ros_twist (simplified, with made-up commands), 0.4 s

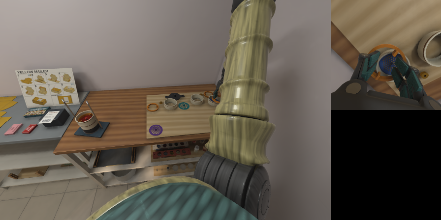R 367 -900 92, 0 1 -100, 100 0 0, 53. Base. Head -44 43. Camera 110 -56 677, 53 -51 -68, -69 -72 0

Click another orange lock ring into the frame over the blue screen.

twist: {linear: {x: 0.082, y: -0.082, z: -0.028}, angular: {x: 0.00, y: 0.00, z: 0.45}}
gripper: {position: 0.053}
cmd_vel: {linear: {x: 0.000, y: 0.000}, angular: {z: 0.000}}
head: {pan: 0.00, tilt: 0.00}
